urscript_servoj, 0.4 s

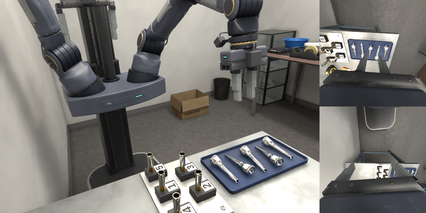R joints -24 14 0 86 -18 88 26, 420 -147 341, 0 0 -100, 0 100 0, 110. L joints -6 52 2 54 -23 68 5, 660 169 171, 16 -3 -99, 14 99 -1, 32. Torso joints 506. Camera 1017 -273 387, -81 42 -41, 49 87 -7
servoj([-0.4174, 0.2499, -0.0055, 1.5038, -0.3192, 1.5340, 0.4472]) # right
rq_move(0) # right
servoj([-0.1090, 0.9120, 0.0380, 0.9468, -0.3971, 1.1866, 0.0924]) # left
rq_move(180) # left
set_torso([0.506])

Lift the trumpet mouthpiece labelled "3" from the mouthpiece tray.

servoj([-0.4173, 0.2496, -0.0054, 1.5038, -0.3186, 1.5349, 0.4470]) # right
servoj([-0.0765, 1.1715, 0.0520, 0.7031, -0.4081, 1.0780, 0.0006]) # left
rq_move(179) # left
